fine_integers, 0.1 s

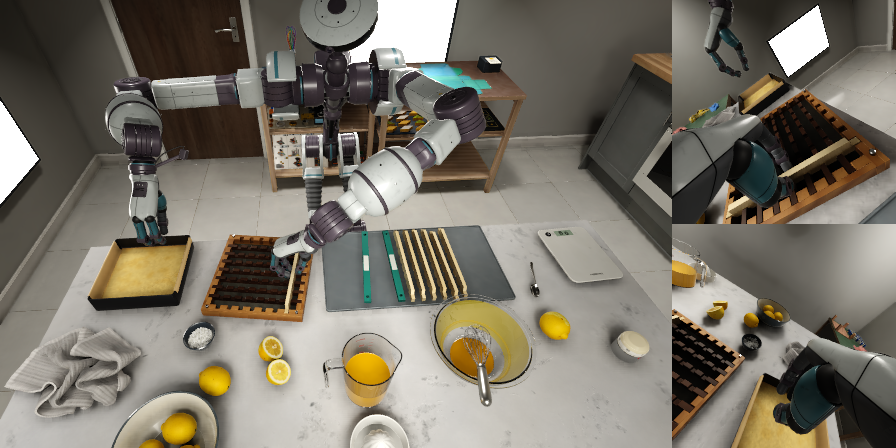R 649 -539 179, 0 -1 -100, 99 -14 0, 15, tips 21 40 153, 30 75 154, 6 76 155. L 702 -189 48, 0 0 -100, 15 99 0, 8, tips 22 -44 153, 31 -71 155, 6 -73 154. Base. Camera 1414 -140 913, -71 8 -70, 10 99 0
64891,-53857,17854,23666,20567,-73,1498,2139,4008,15295,2998,7534,15430,600,7557,15476,70218,-18921,4830,-2412,-31293,62,791,2155,-4366,15280,3052,-7139,15462,579,-7255,15404,0,0,0

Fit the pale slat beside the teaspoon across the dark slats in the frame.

64901,-53863,17847,23667,20566,-74,1446,2123,4008,15290,2995,7541,15429,603,7557,15481,70226,-18920,4800,-2410,-31293,70,893,2159,-4342,15276,3052,-7239,15462,576,-7326,15396,12,15,-1
